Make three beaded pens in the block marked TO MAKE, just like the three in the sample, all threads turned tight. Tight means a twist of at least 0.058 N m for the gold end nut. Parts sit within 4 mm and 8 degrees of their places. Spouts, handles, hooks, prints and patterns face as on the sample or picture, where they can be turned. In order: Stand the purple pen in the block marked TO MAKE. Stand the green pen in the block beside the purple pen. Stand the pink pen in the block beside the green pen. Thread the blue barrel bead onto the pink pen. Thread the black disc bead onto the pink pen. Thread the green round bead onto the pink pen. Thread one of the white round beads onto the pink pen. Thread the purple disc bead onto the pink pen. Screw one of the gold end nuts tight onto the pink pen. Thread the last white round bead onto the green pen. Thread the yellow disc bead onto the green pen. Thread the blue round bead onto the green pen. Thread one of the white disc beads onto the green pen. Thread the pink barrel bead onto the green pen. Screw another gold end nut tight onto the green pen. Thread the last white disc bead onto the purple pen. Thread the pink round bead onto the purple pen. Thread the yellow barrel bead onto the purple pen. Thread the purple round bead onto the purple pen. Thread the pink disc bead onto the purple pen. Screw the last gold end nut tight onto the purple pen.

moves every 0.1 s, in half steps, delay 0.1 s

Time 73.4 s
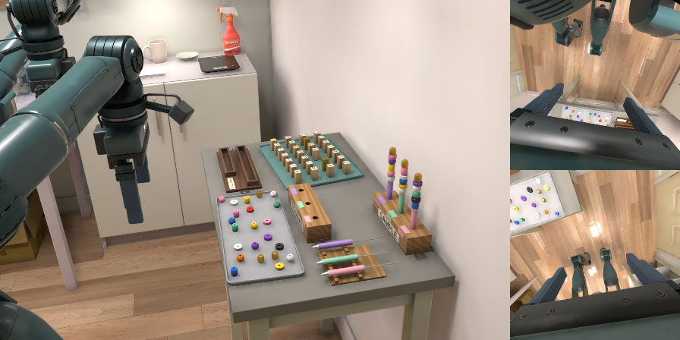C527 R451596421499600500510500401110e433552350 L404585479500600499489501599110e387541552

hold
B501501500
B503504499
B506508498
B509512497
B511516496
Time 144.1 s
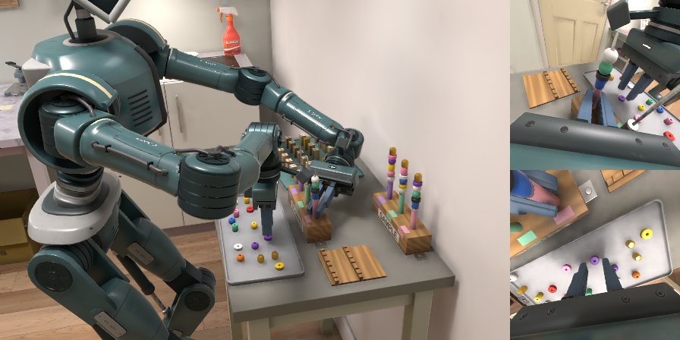C527 R497657487499600500491500400027e479587417 L525647490454533418413501549011e492604577

hold
hold
R500512500
R500524500
R498528500
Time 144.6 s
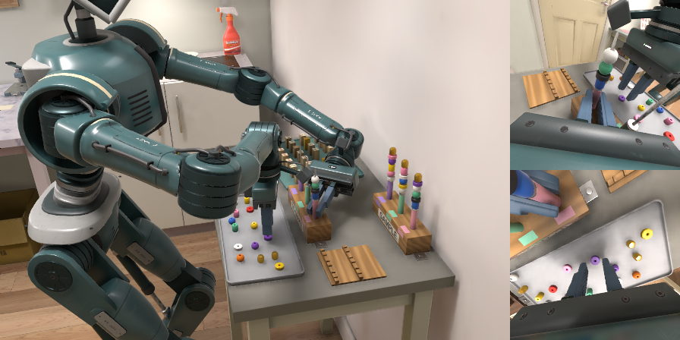C527 R498657488499600500491500400027e479588417 L525647490454533418413501549011e492604577

R498524500
R500516500
R500508500
R500504500
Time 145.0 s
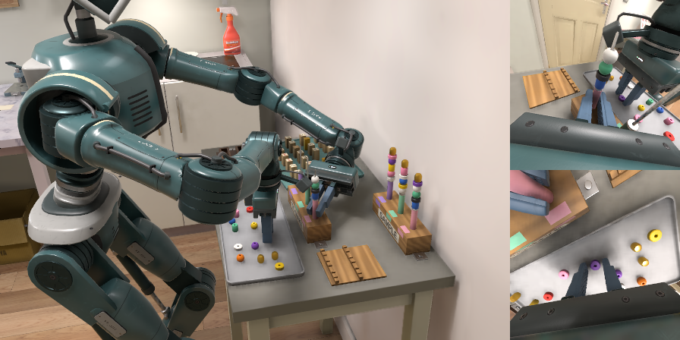C527 R497662488499600500491500400027e479590418 L525647490454533418413501549011e492604577

hold
hold
R500500500500500500483
hold
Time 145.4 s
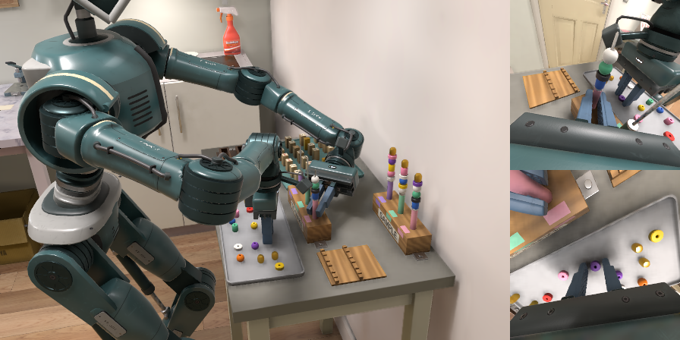C527 R497663488499600500491500400027e479590418 L525647490454533418413501549011e492604577

hold
hold
R500498500
R500488500
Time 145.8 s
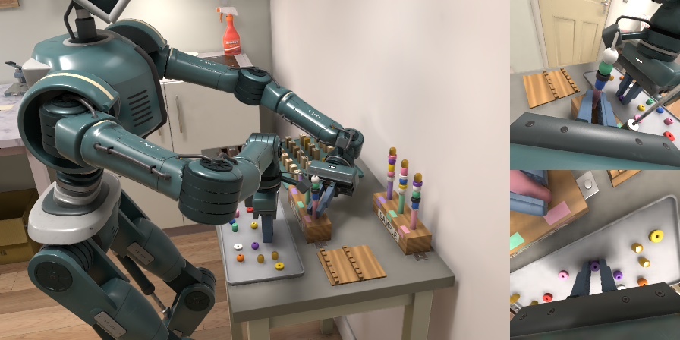C527 R497663488499600500491500400017e479590418 L525647490454533418413501549011e492604577

R502472500
R504446499
R510424500
R526412504
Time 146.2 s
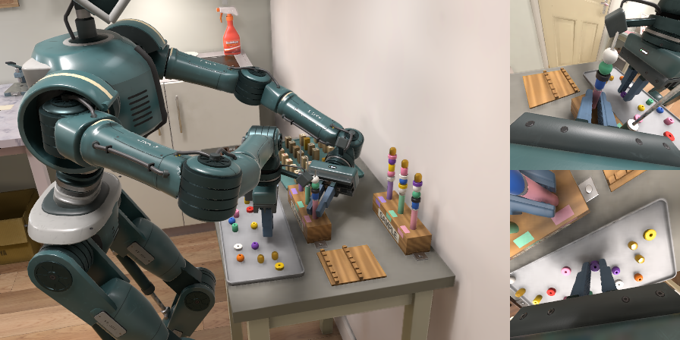C527 R498657488499600500491500400017e479588417 L525647490454533418413501549011e492605577

R539410507
R551412508e513452517 Le500502500
R558416508
R564420509
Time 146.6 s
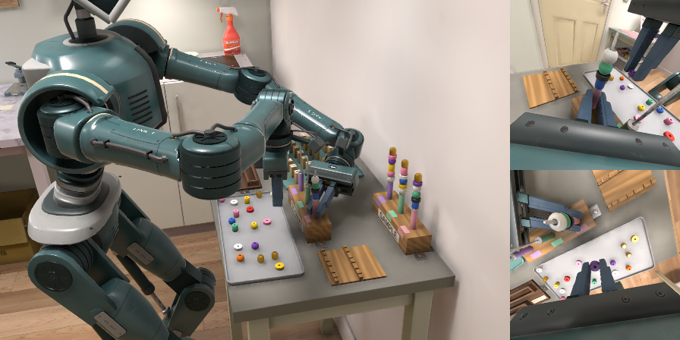C527 R505638489499600500492500400017e481578419 L525647490454533418413501549011e492605577

R566426510
R560440510
R552454510
R536470505
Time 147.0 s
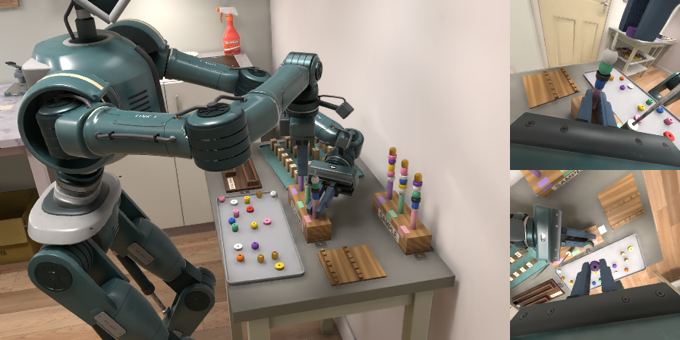C527 R519623491498600500492500400017e484571426 L525647490454533418413501549011e492605577

R524482504
R511492503
R506496500
hold
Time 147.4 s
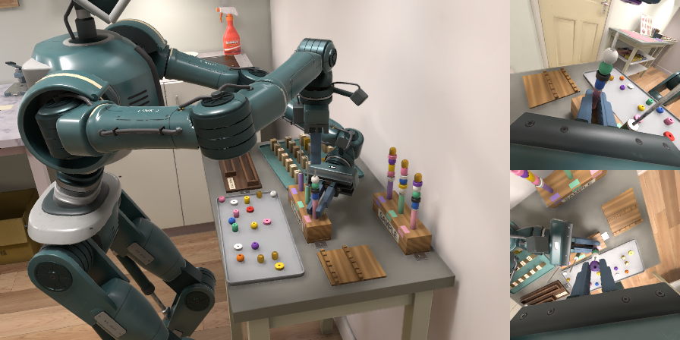C527 R524618492498600500492500400017e485569429 L525647490454533418413501549011e492605577

hold
R500500500
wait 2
R498510500
R496518501
R496522501
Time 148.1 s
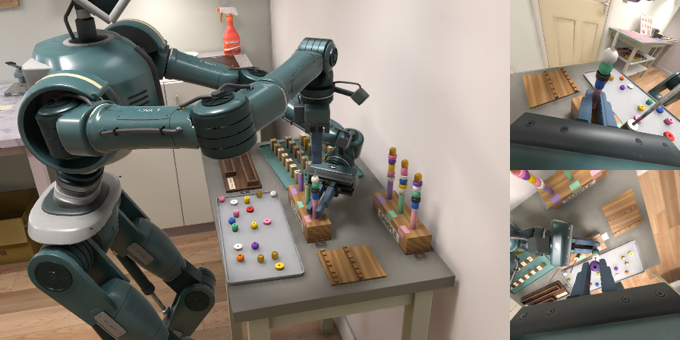C527 R525619492499600500492500400017e485569429 L525647490454533418413501549011e492605577

R498522500
R500522498
R500520498
R500520500
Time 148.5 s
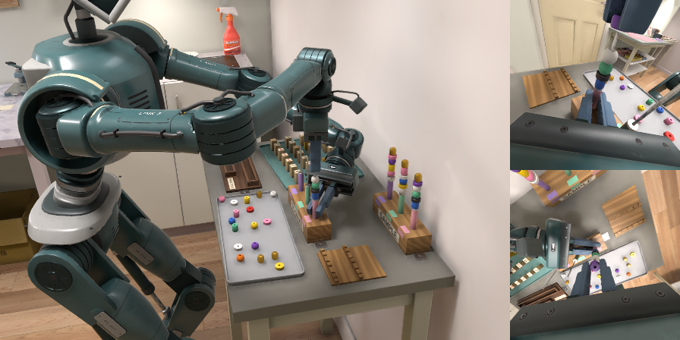C527 R524623492499600500492500400017e486572429 L525647490454533418413501549011e492605577

R500520500
R500514500
hold
hold
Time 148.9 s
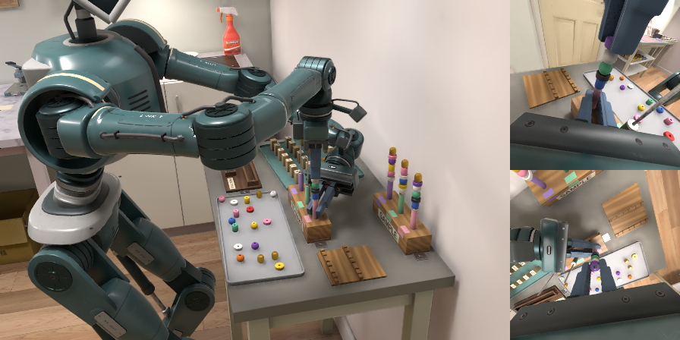C527 R524627492498600500491500400017e486574429 L525647490454533418413501549011e492605577

hold
R500498500500500500510
hold
hold
hold
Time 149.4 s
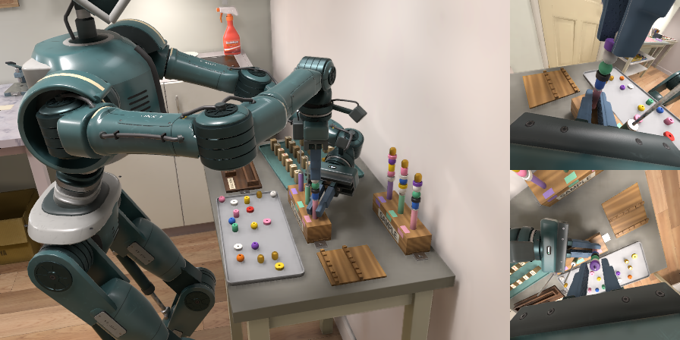C527 R524627492499600500492500400027e486574429 L525647490454533418413501549011e492605577

R494500500
R482498500
R470500505500504500500
R464504511500510500500
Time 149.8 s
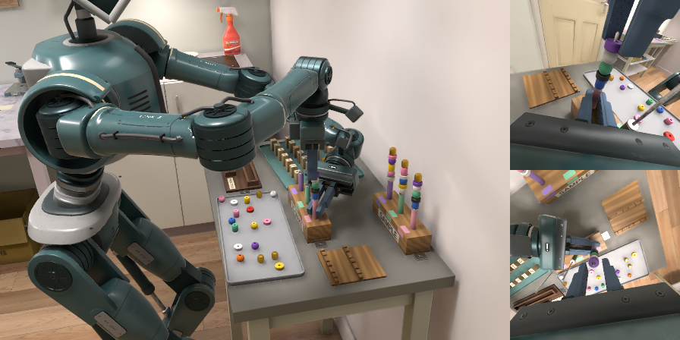C527 R522627492499600500491500400027e485573428 L525647490454533418413501549011e492605577

R461512518500518500500
R461518524500528500500
R460524530500534500500e504500509
R460530537500536500500
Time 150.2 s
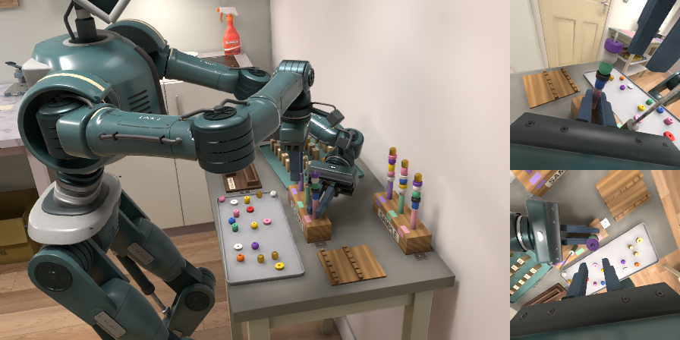C527 R514629496499600500475500403027e485574427 L525647490454533418413501549011e492605577

R460530539500538500500
R465528535500538500500
R469528534500536500500
R473528533500536500500
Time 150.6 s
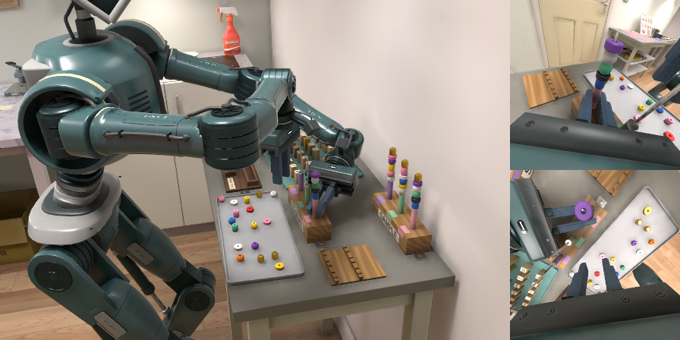C527 R506636504499600499450499413027e487575432 L525647490454533418413501549011e492605577

R474528535500536500500
R474528537502536500500
R475528539502538500500
R476528537500538500500
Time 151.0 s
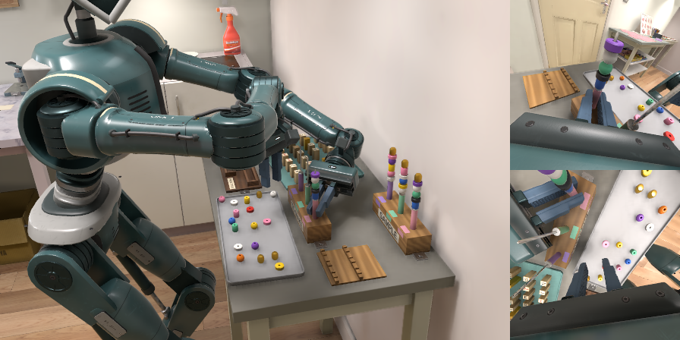C527 R500642511499600500429499429027e489578438 L525647490454533418413501549011e492605577

R480526536500536500500
R481526533500536500500
R484528537500536500496
R482532546500536500500
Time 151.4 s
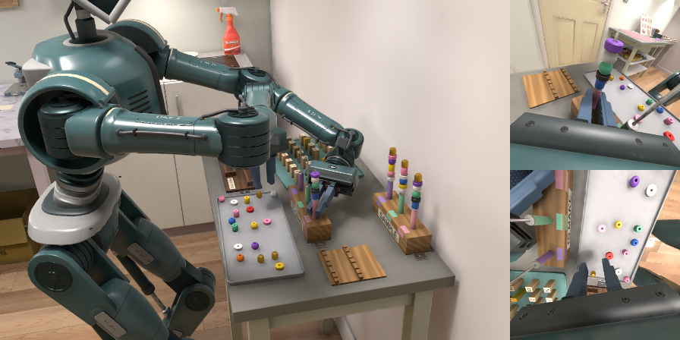C527 R496647519499600499413499451027e491582445 L525647490454533418413501549011e492605577

R483534549500534500500
R489534548502534500500
R493528539502530500500
R498518527500520500500
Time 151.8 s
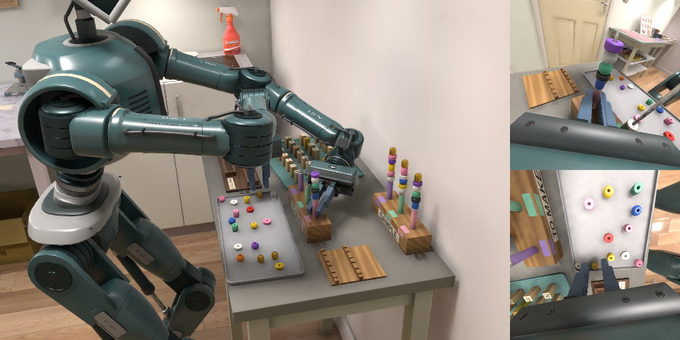C527 R493654529499600500403499474023e492587455 L525647490454533418413501549011e492605577

R499510515500512500500
R500504506
R499502504500502500500
hold
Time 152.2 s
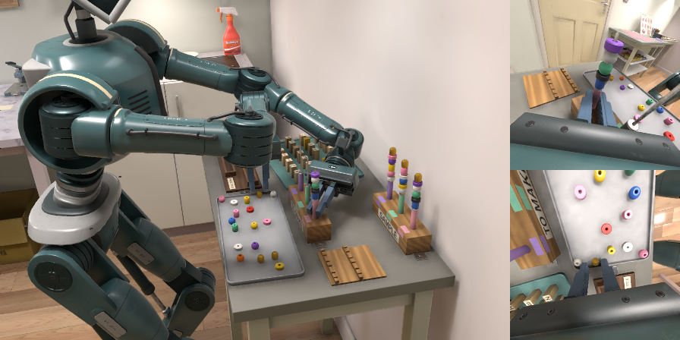C527 R493656532499600500402499482023e492589459 L525647490454533418413501549011e492605577

hold
hold
R500510500
R500522500
R500526500
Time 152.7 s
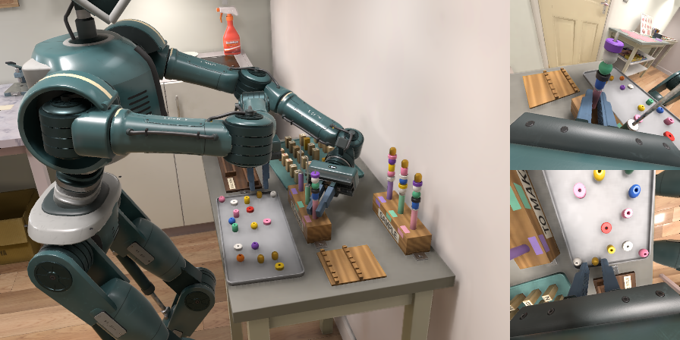C527 R493657532499600499402499482023e492589459 L525647490454533418413501549011e492605577

R500524500502500500500
R500516500
R500510500
hold
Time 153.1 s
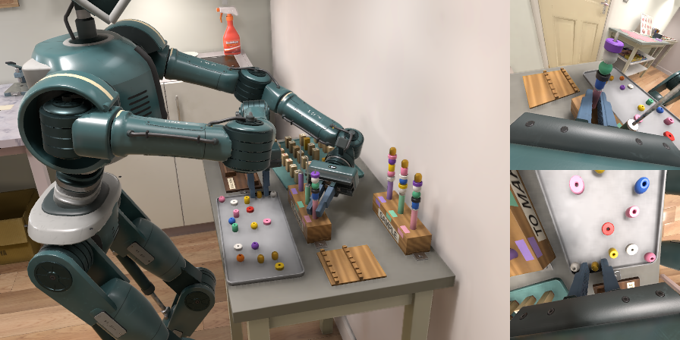C527 R493662532499600500402499482023e492592459 L525647490454533418413501549011e492605577

hold
R500500500500500500484
hold
hold
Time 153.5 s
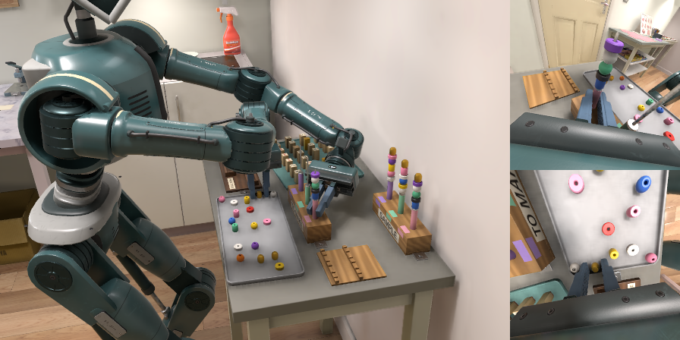C527 R493662532499600500402499482020e492592459 L525647490454533418413501549011e492605577

hold
R500498498
R500488498
R501474498
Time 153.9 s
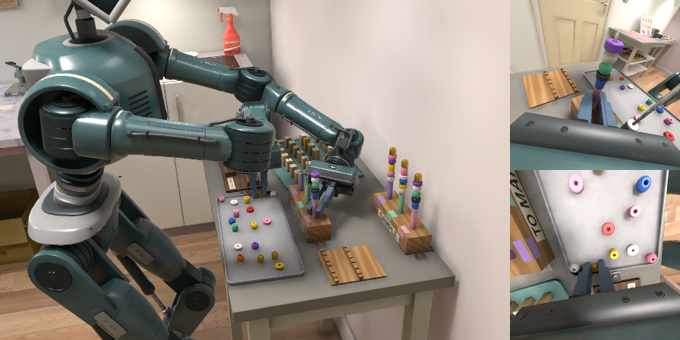C527 R493662532499600500402499482013e492592459 L525647490454533418413501549011e492605577

R505460486500492500500
R507450471500484500500
R515444453500476500500
R522442441498470500500
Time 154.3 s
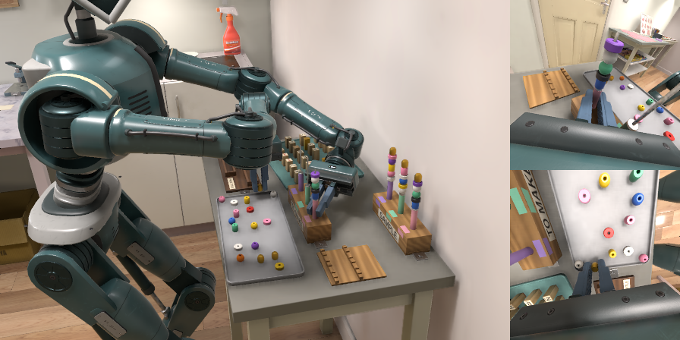C527 R494655529499600500403499477013e492588455 L525647490454533418413501549011e492605577

R527446442498468500500
R526452448498466500500
R530454453500466500500
R536454452500466500500
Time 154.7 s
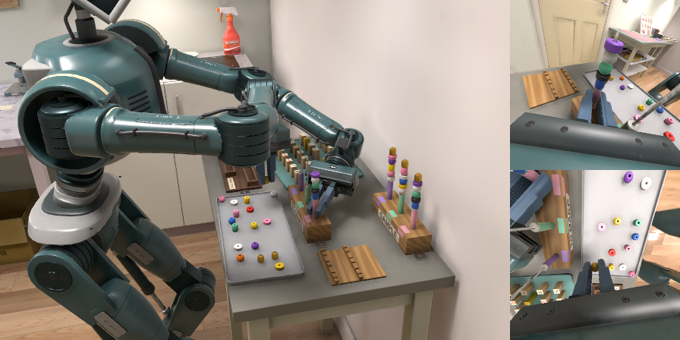C527 R499643517499600500411499455013e491581444 L525647490454533418413501549011e492605577

R539454451500466500500
R541452451500464500500
R540454453500464500500
R540456455498466500500
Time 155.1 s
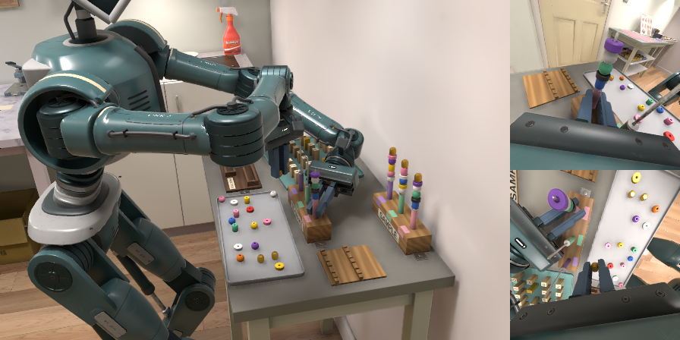C527 R507633507499600500425500434013e488576435 L525647490454533418413501549011e492605577

R549454455498466500500
R554452454500466500500
R553456458500470500500
R547464466500474500500
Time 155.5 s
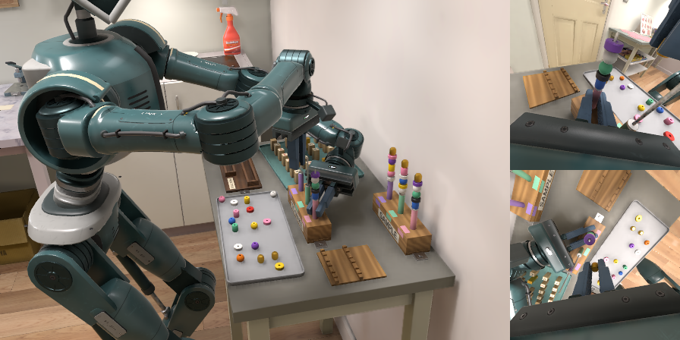C527 R517623497499600500444499417013e486572430 L525647490454533418413501549011e492605577

R535474477500480500500
R521486486500488500500
R509492494500494498500
R505496497500496498500
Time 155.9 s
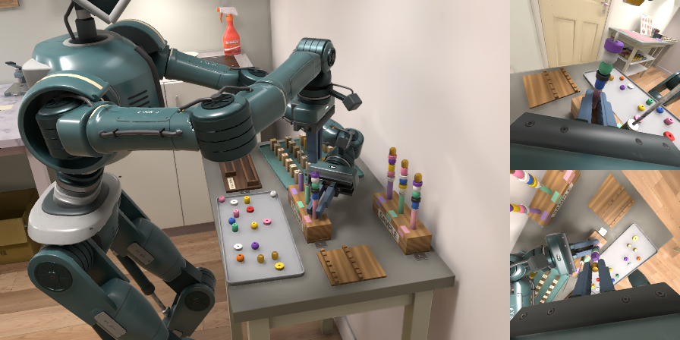C527 R524618492498600500456500410013e485570429 L525647490454533418413501549011e492605577

hold
hold
hold
hold
hold
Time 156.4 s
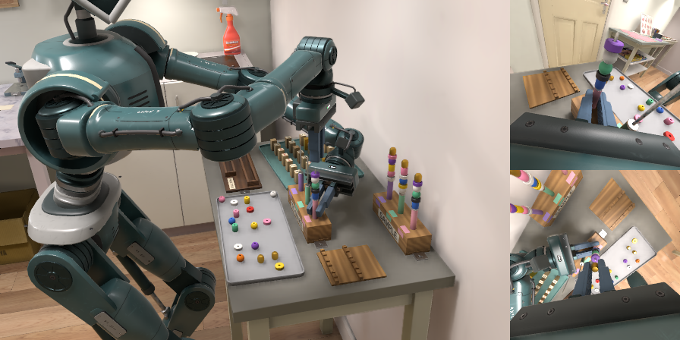C527 R525617491499600500458500409013e485570429 L525647490454533418413501549011e492605577

hold
R498500500
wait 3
R500502500500494500500
R500506500500488500500
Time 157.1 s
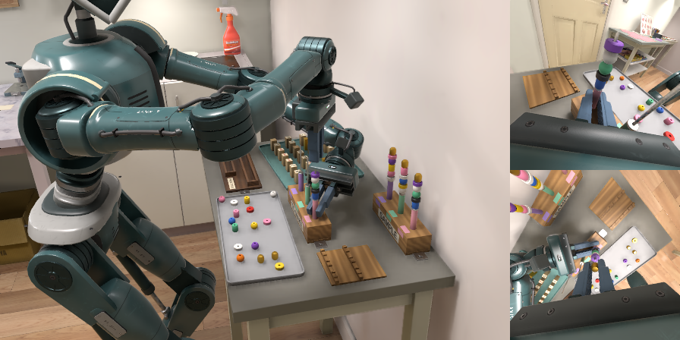C527 R525617491499600500458500409013e485570429 L525647490454533418413501549011e492605577

R500508500500480500500
R500510500500472500500
R500512500500468500500
R498512500500468500500
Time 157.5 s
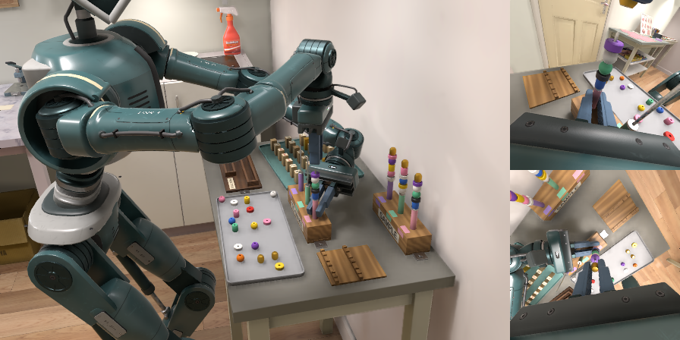C527 R525619491499600500471500404013e485571429 L525647490454533418413501549011e492605577

R498510500500470500500
R500508502500476500500
R500510502500484500500
R500512500
